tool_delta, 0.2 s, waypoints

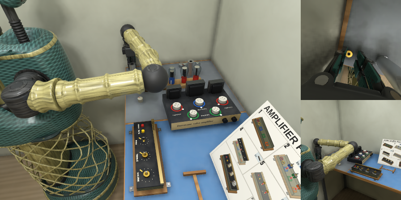R -155 647 1132, -1 100 9, 5 9 -99, 30. Base. Camera 685, -3 64 76, 100 5 0

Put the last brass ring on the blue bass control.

R501501505500500500500 B500500500
